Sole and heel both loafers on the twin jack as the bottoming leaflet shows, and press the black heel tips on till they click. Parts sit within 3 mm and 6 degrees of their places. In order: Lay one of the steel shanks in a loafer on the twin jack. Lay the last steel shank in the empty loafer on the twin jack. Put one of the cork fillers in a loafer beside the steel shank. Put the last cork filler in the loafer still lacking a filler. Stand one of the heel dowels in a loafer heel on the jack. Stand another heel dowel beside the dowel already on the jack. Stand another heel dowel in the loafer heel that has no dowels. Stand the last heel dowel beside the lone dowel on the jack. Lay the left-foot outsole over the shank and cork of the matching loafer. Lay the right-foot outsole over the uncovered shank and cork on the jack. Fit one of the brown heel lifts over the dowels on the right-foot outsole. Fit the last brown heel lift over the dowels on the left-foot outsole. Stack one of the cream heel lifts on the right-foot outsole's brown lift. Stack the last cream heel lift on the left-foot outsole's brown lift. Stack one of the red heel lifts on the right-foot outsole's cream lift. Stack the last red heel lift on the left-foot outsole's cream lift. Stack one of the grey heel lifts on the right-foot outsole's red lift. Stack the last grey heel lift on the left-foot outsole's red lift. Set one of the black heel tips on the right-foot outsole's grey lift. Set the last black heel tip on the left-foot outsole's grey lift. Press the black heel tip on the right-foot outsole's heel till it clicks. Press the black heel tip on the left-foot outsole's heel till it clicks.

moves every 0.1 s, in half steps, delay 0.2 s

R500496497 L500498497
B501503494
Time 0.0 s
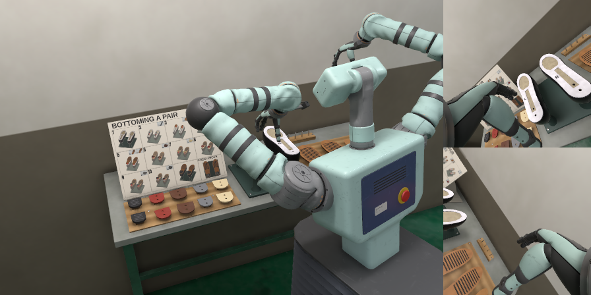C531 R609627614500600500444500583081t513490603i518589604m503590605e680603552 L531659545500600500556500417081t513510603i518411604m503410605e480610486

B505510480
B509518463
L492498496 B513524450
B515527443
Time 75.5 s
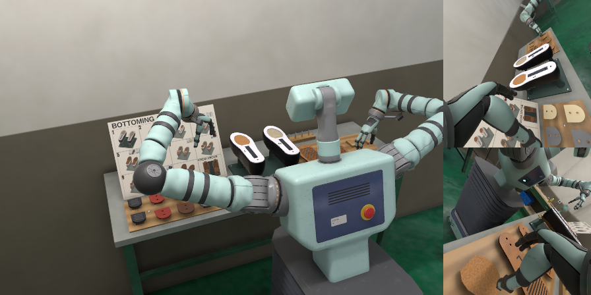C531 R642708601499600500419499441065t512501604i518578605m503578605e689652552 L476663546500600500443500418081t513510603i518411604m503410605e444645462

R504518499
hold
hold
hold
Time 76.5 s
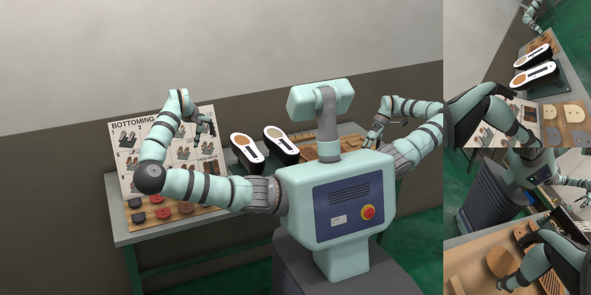C531 R645714602500600500420500441065t512501604i518578605m503578605e689654553 L476663546500600500443500418081t513510603i518411604m503410605e444645462

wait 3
R501514494
R501528494
R502528496501498502500
R500522497
R500510497
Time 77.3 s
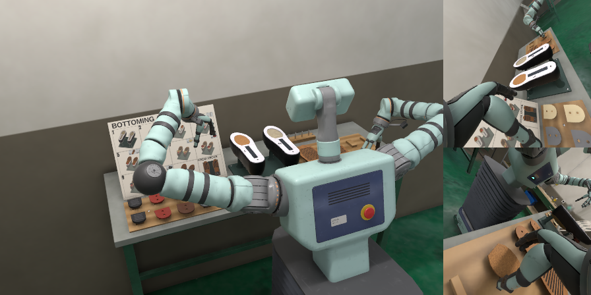C531 R645718602500600500420500440065t512501604i518578605m503578605e689656554 L476663546500600500443500418081t513510603i518411604m503410605e444645462

hold
hold
Rt501503500i500497500m500497500
Rt501505500i500495500m500495500
Rm500495500
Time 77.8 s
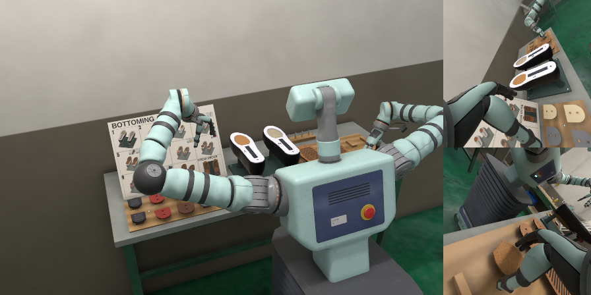C531 R645721602499600500420500440065t512501604i518578605m503578605e689657554 L476663546500600500443500418081t513510603i518411604m503410605e444645462

R500498497t500505500i500495500m500495500
Rt500505500i500495500m500495500
Rt500505500i500495500m500495500
Rt500499500i500500499m500495500
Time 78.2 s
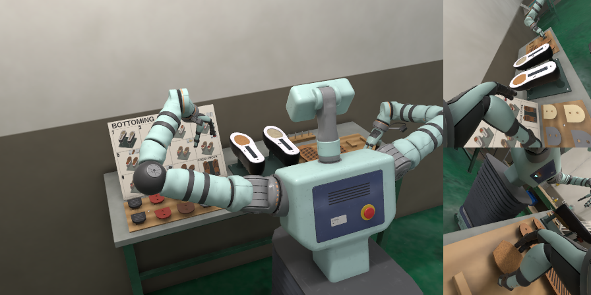C531 R645721602499600500420500440054t513506604i518572605m503572605e689657554 L476663546500600500443500418081t513510603i518411604m503410605e444645462

Rt500502500i500499500m500499500
Rt500507500i500497500
Rt500513499i500493500m500499499
R499492498m500497499
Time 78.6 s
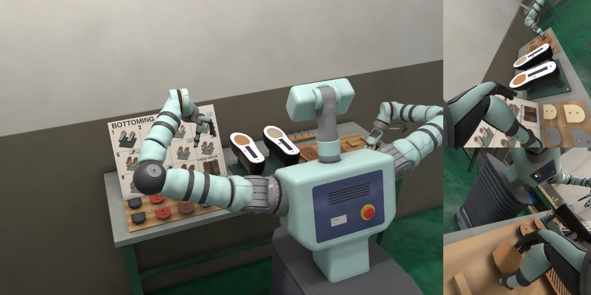C531 R645721602499600500420500440052t513506604i518571605m503569605e689657554 L476663546500600500443500418081t513510603i518411604m503410605e444645462

R490472498t500512499i500492499m500495499
R477452498502502499500i500491500
R448448496500506500500m500495500
R418452494500508500500t501511499
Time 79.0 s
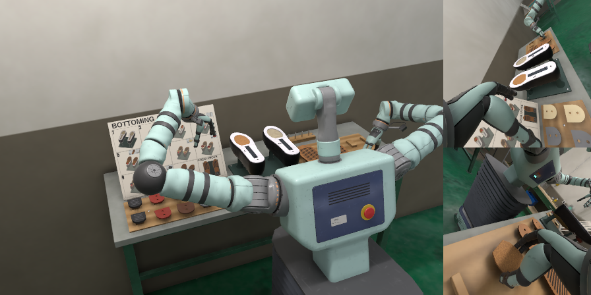C531 R644717602500600500420500440049t513508604i518570605m503570605e689655553 L476663546500600500443500418081t513510603i518411604m503410605e444645462

R403454494500508500500
R401454495498508501500
R399456496498508501500
R399456496501508502500
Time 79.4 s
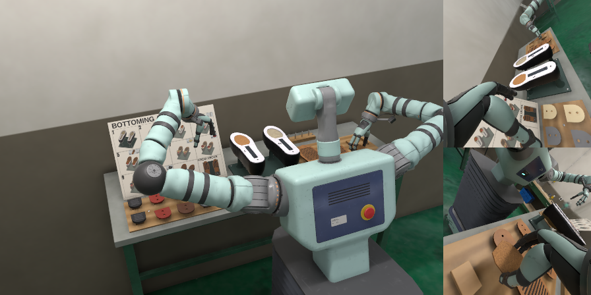C531 R626707601501600500417501445049t513508604i518570606m503569605e686661560 L475663546500600500443500418081t513510603i518411604m503410605e444645462

R400456494501510502500
R400456494500510503500
R398454495500508503500
R398454495501508502500
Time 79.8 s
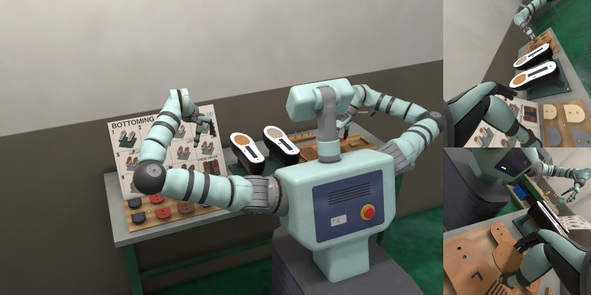C531 R604698600501600500413501450049t513508604i518570606m503569605e677668572 L476663546500600500443500418081t513510603i518411604m503410605e444645462

R398456495501508502500
R398458495500510503500
R398462495500510503500
R398468495501508502500
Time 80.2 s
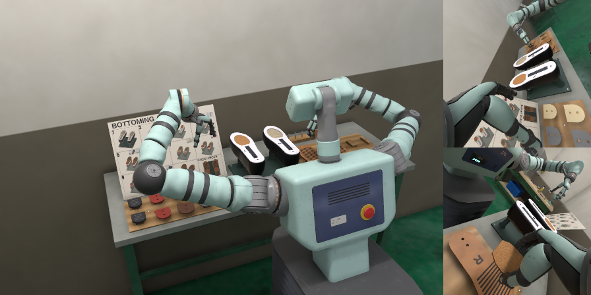C531 R582689600501600500410501456049t513508604i518570606m503569605e660670584 L475663546500600500443500418081t513510603i518411604m503410605e444645462

R394476496501508502500
R394484496501510502500
R404492495501510502500
R419498496503508503500
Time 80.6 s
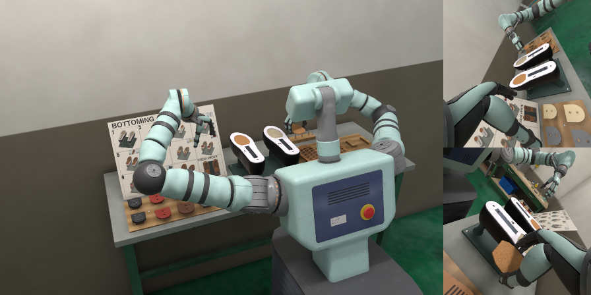C531 R559683599501600500408501462049t513508604i518570606m503569605e640668591 L475663546500600500443500418081t513510603i518411604m503410605e444645462

R446506497
R472512497
R490508498
R499502498
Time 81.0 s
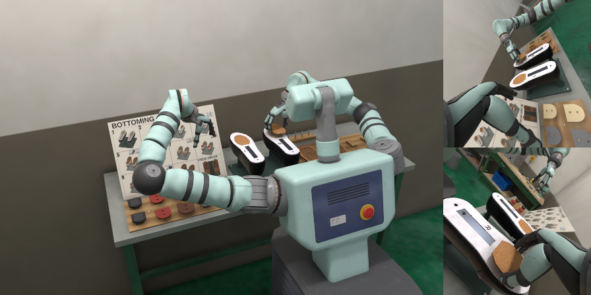C531 R543683599501600500406501466049t513508604i518570606m503569605e629668593 L475663546500600500443500418081t513510603i518411604m503410605e445645462

hold
hold
Rt502512499i499492499
hold
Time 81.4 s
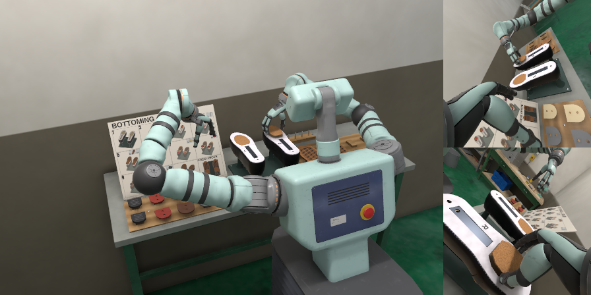C531 R542684599500600501406500466049t513508604i518570606m503569605e629668593 L475663546500600500443500418081t513510603i518411604m503410605e445645462

R504498499
R506498501
hold
hold
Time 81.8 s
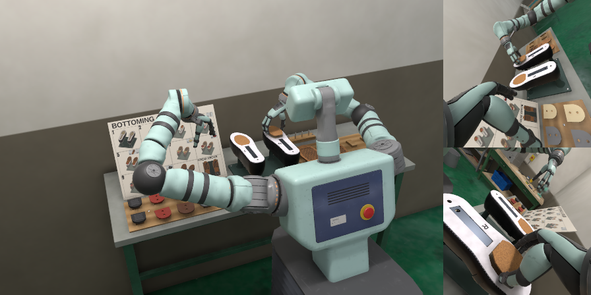C531 R543685599500600501406500466049t514508604i517570605m503569605e629668593 L475663546500600500443500418081t513510603i518411604m503410605e445645462

hold
Rt499512499
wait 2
R503496495511500504500
R505496493522500508500
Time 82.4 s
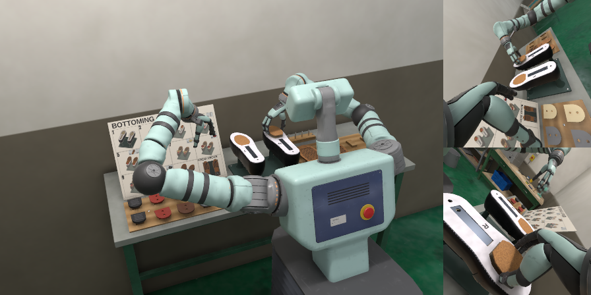C531 R543685599500600501406500466049t513508604i517570605m503569605e629668593 L475663546500600500443500418081t513510603i518411604m503410605e445645462

R505498493527500511500
R503500495526500510500
R503500495519500508500
R503502495512500506500
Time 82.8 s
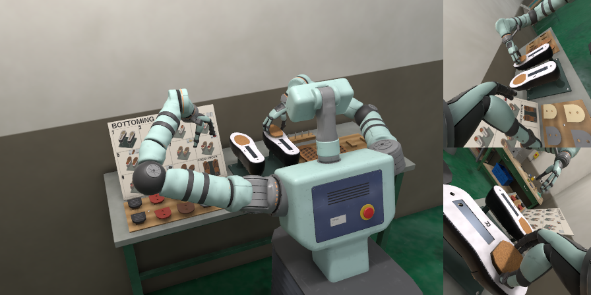C531 R543685599494598517406500466049t513508604i517570605m503569605e633669593 L475663546500600500443500418081t513510603i518411604m503410605e445645462

hold
R503498495
hold
R503498497
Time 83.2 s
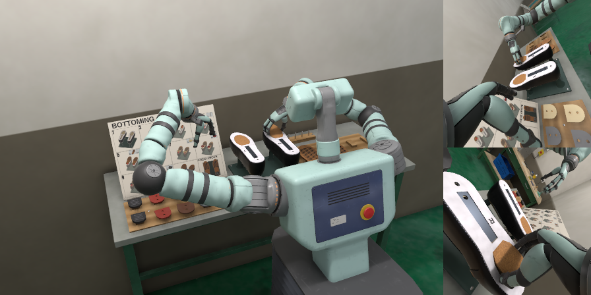C531 R543685598491597524406500466049t513508604i517570605m503569605e635670592 L475663546500600500443500418081t513510603i518411604m503410605e445645462

hold
hold
Rt501509500i500494500m500497500
Rt500503500i500498500m500499500
Rt500499500i500501500m500501500
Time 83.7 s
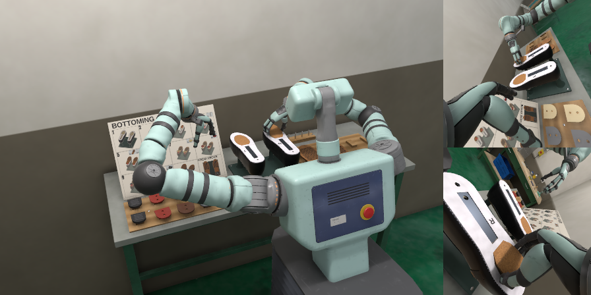C531 R543685598491597524406500466051t512507604i517570605m503570606e635670592 L475663546500600500443500418081t513510603i518411604m503410605e445645462

Rt500499500i500501500m500501500
Rt500498500i500502500m500502500
Rt500498500i500502500m500503500
Rt500495500i500506500m500506500
Rt501495500i500507500m500507500
Ri501505500
hold
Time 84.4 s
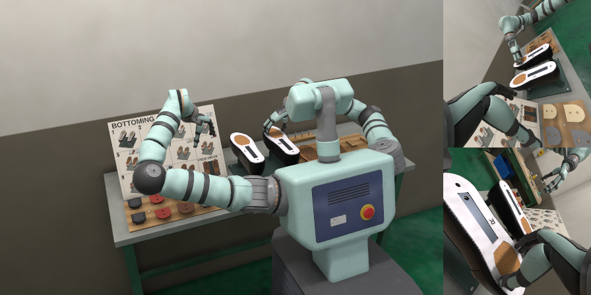C531 R543685598491597524406500466059t512503604i517575605m503575606e635670592 L475663546500600500443500418081t513510603i518411604m503410605e445645462

hold
hold
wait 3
R503488497
R503480497
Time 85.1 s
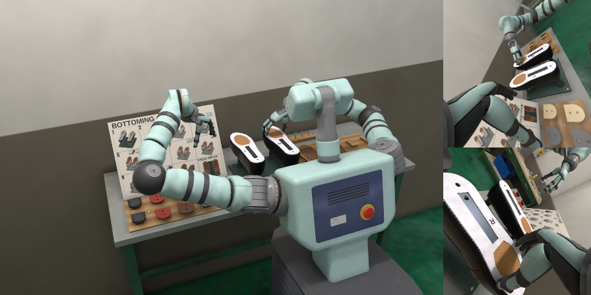C531 R543685598491597524406500466066t513500604i518578605m503579606e635670592 L475663546500600500443500418081t513510603i518411604m503410605e445645462

R503478497
R503484497
R502490499
hold
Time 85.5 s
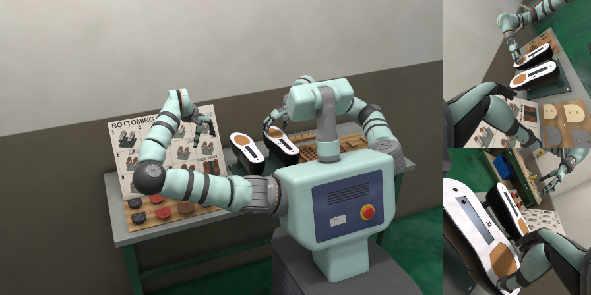C531 R543682598491597524406500466066t513500604i518578605m503579606e635668592 L475663546500600500443500418081t513510603i518411604m503410605e445645462

hold
R503498497
hold
Rt500499500i499501500m501495499
Rt500496500i498505500m501480493
Rt500492499i496508499m501463475
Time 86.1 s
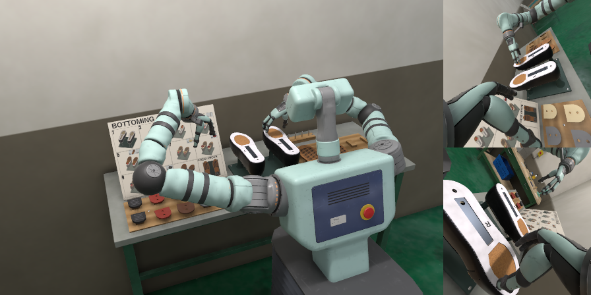C531 R543682598491597524406500466065t513500604i518579605m503578605e635668592 L475663546500600500443500418081t513510603i518411604m503410605e445645462

Rt500491499i496509499m501465462
Rt500493499m501479465
Rm500493481
Rm501499493
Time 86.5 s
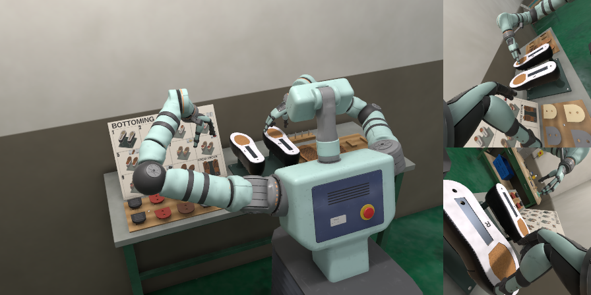C531 R543682598491597524406500466060t513491603i514589604m504538570e635668592 L475663546500600500443500418081t513510603i518411604m503410605e445645462

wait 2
Rm500500499
hold
R503494500t500507501i499498500
R505480506497502500500t500510499i499493499
R511468517496506501500t500513494i499488492
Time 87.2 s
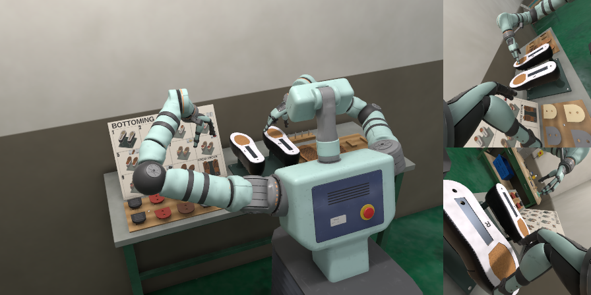C531 R543682598491597524406500466060t513490603i513587604m505537563e634668592 L475663546500600500443500418081t513510603i518411604m503410605e445645462

R522482544493514501500t500513488i500489490
R534506570489520499500t500511488i501490487
R541522583487524497500t501511492i501490493
R542528584487524497500t501511496i501490496
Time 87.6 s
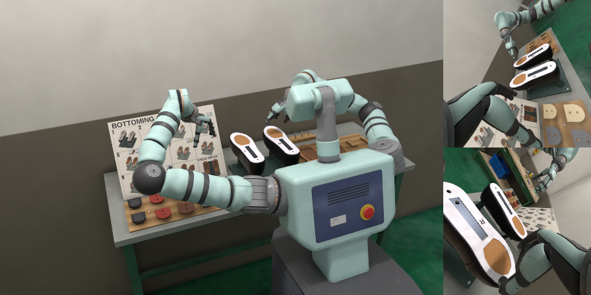C531 R546678605493598520404498473036t513506596i513573597m505537562e636666592 L475663546500600500443500418081t513510603i518411604m503410605e445645462

R538536579489524499500t501509499i501491499
R538544575489524499500t501511499i501489499
R535552572490522498500i501495500
R533562566492520499500i501495500
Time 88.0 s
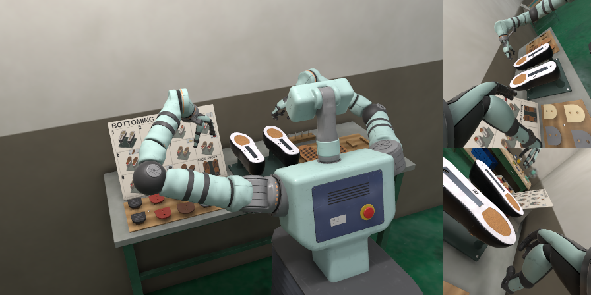C531 R555686623497599511400498491019t514518591i514561592m505537562e639670592 L475663546500600500443500418081t513510603i518411604m503410605e445645462

R531566560492518499500t500501500i500499500
R528568557493518498500t499495500i500496499m500500499
R523564548494516499500t500496500i500498500m500499500
R518556535496510498500t500502500m500500501
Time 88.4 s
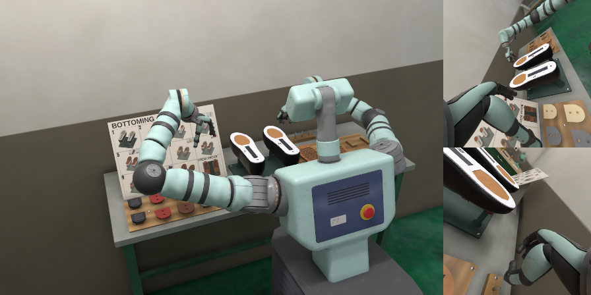C531 R562700638499600503400499506009t514524590i515555592m505537562e639675591 L475663546500600500443500418081t513510603i518411604m503410605e445645462

R509544518499506498500t500502499i500499499m500500501
R504530505t500501500i500499500
R502514499
Rt500502500i500497500m500500499
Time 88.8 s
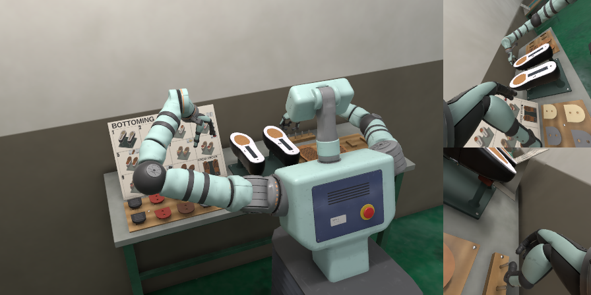C531 R565712644500600500401500513009t514524590i515553591m505536563e638680591 L475663546500600500443500418081t513510603i518411604m503410605e445645462

Rt500501500i500500501m500500499
Rt500503499i500498499
Rt501501500i500501500m500500501
Rm500500501
Rt500500501
R502496496
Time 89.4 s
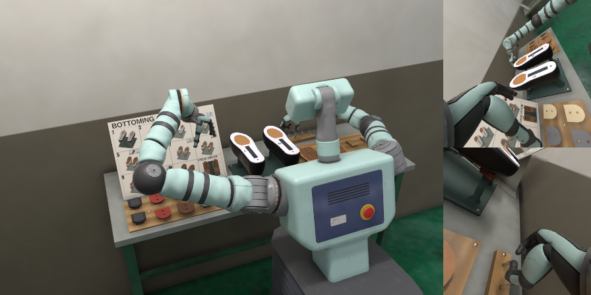C531 R565713644500600500401500513007t515525590i515553591m505536562e638680591 L475663546500600500443500418081t513510603i518411604m503410605e445645462

hold
hold
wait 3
R501512502
R502524506500498500500
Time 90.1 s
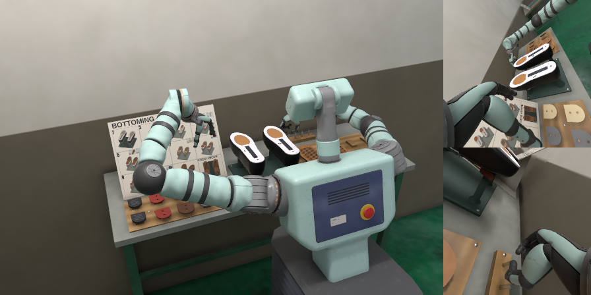C531 R565713644500600500401500513007t514525591i515553591m505536563e638680591 L475663546500600500443500418081t513510603i518411604m503410605e445645462

R501526504
R503520500
R503510497
hold
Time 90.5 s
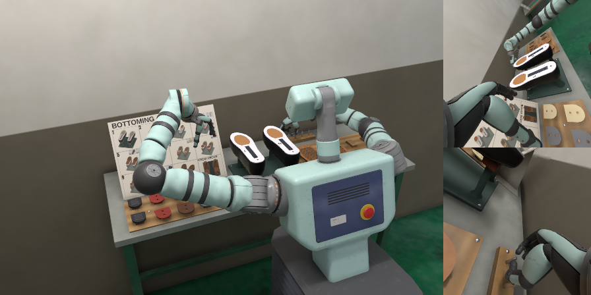C531 R565719645500600500401500512007t514525591i515553591m505536563e637683591 L475663546500600500443500418081t513510603i518411604m503410605e445645462

hold
hold
R502498499t500505500i500495500
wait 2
Rt500503500i500495500
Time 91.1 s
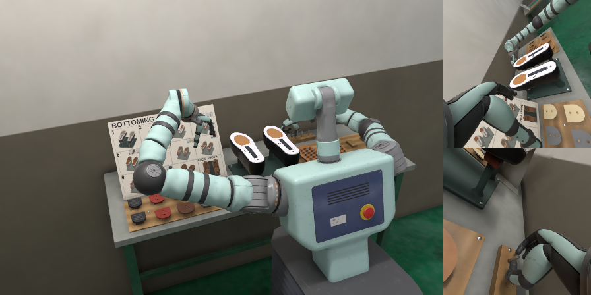C531 R565720645500600500401500512004t514527591i515551592m505536563e637683591 L475663546500600500443500418081t513510603i518411604m503410605e445645462

Ri500495500
Rt500503500i501495500
Rt500500499i500499499
Rt501502498i501498498m500500498
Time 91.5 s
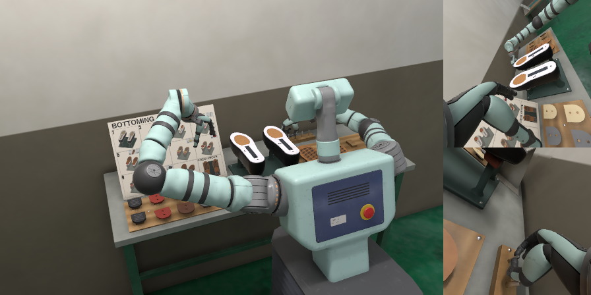C531 R565720645500600500401500512000t514530591i515546592m505536563e637683591 L475663546500600500443500418081t513510603i518411604m503410605e445645462

R502490499t501503497i501497497m500500497
R500478497t501504498i501496498
R502462496m500500497
R501448494m500500497
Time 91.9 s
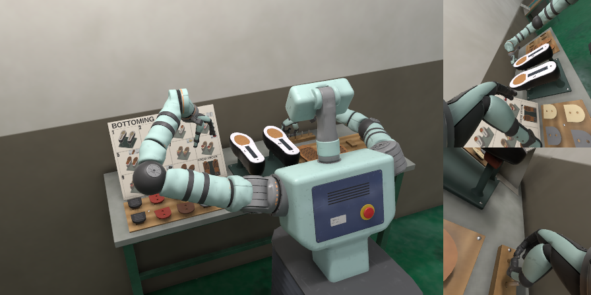C531 R565718645500600500401500512000t515531590i516546591m505536560e637682591 L475663546500600500443500418081t513510603i518411604m503410605e445645462

R495434484498496501500
R486424470498494501500m500500497
R479418458500492500500
R475414450500490500500
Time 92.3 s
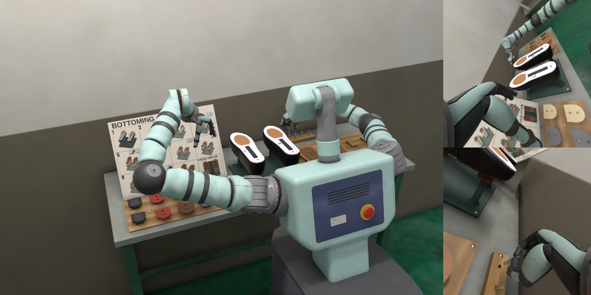C531 R564707643500600500401500510000t515531590i516545591m505536557e637676592 L475663546500600500443500418081t513510603i518411604m503410605e445645462

R473416445500488500500m500501498
R471418441500488500500
R467428437500486500500
R462440428498484501500
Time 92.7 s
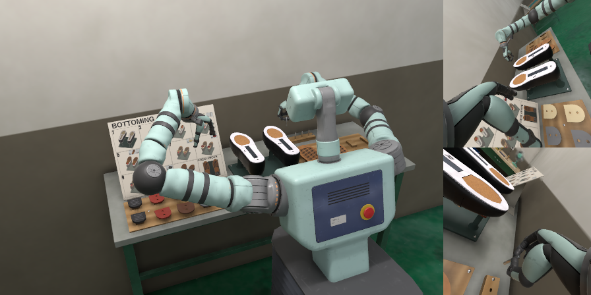C531 R558689632500600500400500502000t515531590i516545591m505537555e636667592 L475663546500600500443500418081t513510603i518411604m503410605e445645462

R459456420498484501500
R456474414498482501500
R454486411498482501500e470508504
R453494410498482501500e463512505
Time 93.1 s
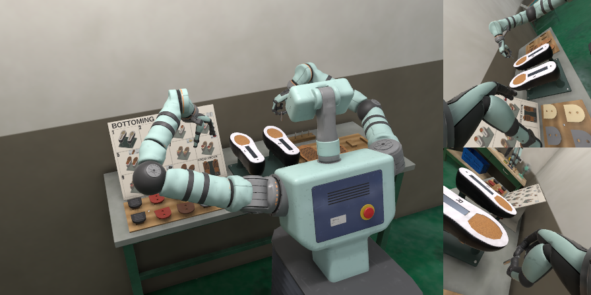C531 R549678616500600500400500491000t515531590i516545591m505537554e632663592 L475663546500600500443500418081t513510603i518411604m503410605e445645462

R453498410499482498500e458510503
R456496410500480500500
R454496408498480501500
R453498410498482501500
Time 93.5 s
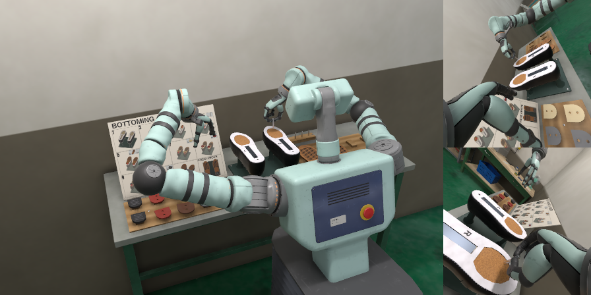C531 R538677597501600500403501477000t515531590i516545591m505537554e623664593 L475663546500600500443500418081t513510603i518411604m503410605e445645462

R454498411498482501500
R454498411498480501500
R459498417498482501500
R464496426498486501500
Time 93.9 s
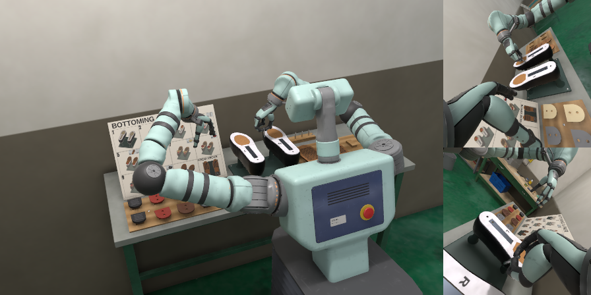C531 R527677577500600500407500463000t515531590i516545591m505537554e611664592 L475663546500600500443500418081t513510603i518411604m503410605e444645462

R474500446500490500500
R488510469500494500500
R496512485498496501500
hold
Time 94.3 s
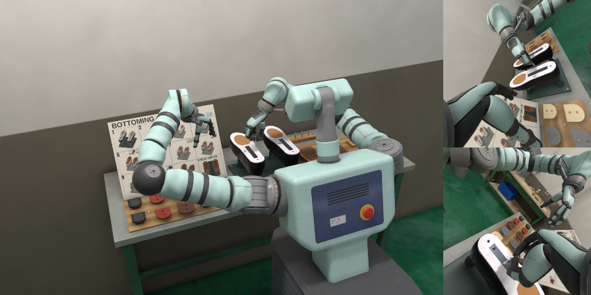C531 R520678563501600500411501454000t515531590i516545591m505537554e603665590 L475663546500600500443500418081t513510603i518411604m503410605e444645462

hold
hold
hold
hold
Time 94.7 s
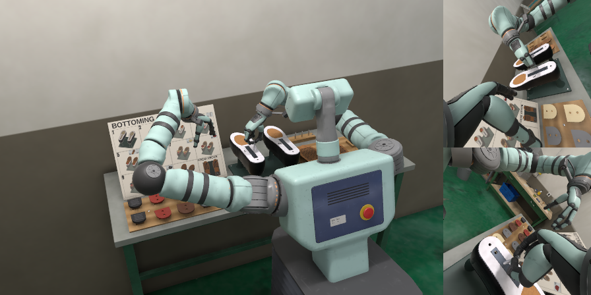C531 R519679562500600499412500453000t515531590i516545591m505537554e603665590 L475663546500600500443500418081t513510603i518411604m503410605e444645462

R504498499
hold
R503498500
hold
hold
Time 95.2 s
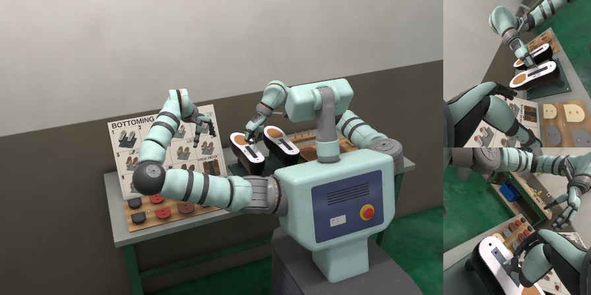C531 R519679562500600499412500453000t515531590i516545591m505537554e603666590 L475663546500600500443500418081t513510603i518411604m503410605e444645462

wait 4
R508498481501500502500
R510500464
R510500456
R510500456
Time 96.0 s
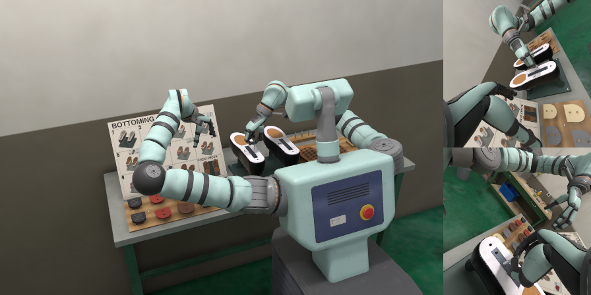C531 R520679560500600500412499453000t515531590i516545591m505537554e603666590 L475663546500600500443500418081t513510603i518411604m503410605e444645462

R510502464502500499500
R509504472
R506506482
R502506493
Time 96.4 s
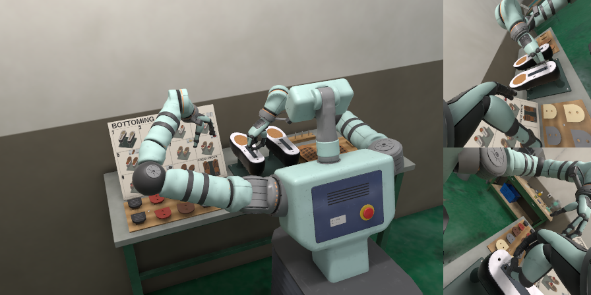C531 R521680552500600501412500453000t515531590i516545591m505537554e602666590 L475663546500600500443500418081t513510603i518411604m503410605e444645462

R502504499
R500502500
R500502500
R502504499
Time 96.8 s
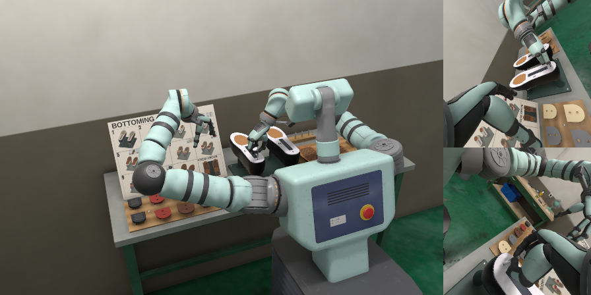C531 R521682550500600500412500453000t515531590i516545591m505537554e602667590 L475663546500600500443500418081t513510603i518411604m503410605e444645462

R503506497
R504508499
R504512499
R506512498
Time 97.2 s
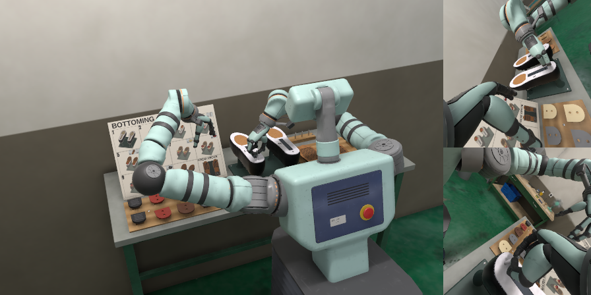C531 R521684550500600501412500453000t515531590i516545591m505537554e602669590 L475663546500600500443500418081t513510603i518411604m503410605e444645462

hold
R504500499
hold
hold
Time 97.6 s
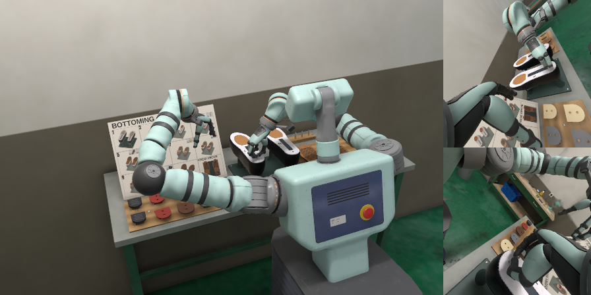C531 R522686550500600500412500453000t515531590i516545591m505537554e602670590 L475663546500600500443500418081t513510603i518411604m503410605e444645462

Rt501502499
Rt500501500i500499500
Rt500499500i500501500
Rt500499500i500502500
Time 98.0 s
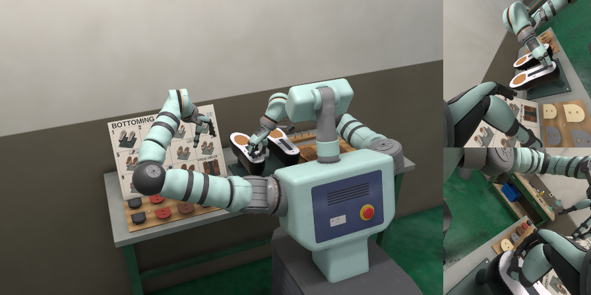C531 R522686550500600500412500453000t515531590i516545591m505537554e602670590 L475663546500600500443500418081t513510603i518411604m503410605e444645462

Rt500498500i500502500
Rt500497500i500503500
Rt500495500i500506500m500500501
Rt500497500i499505500m500499504
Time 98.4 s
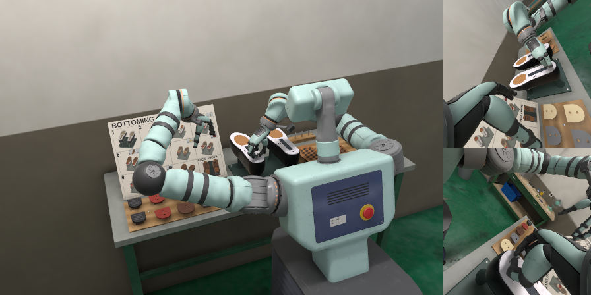C531 R522686550500600500412500453001t515529590i516547592m505537554e602670590 L475663546500600500443500418081t513510603i518411604m503410605e444645462

Ri499504500m500499506
Rm500499506
R502492499m500500504
R503472500m500500503
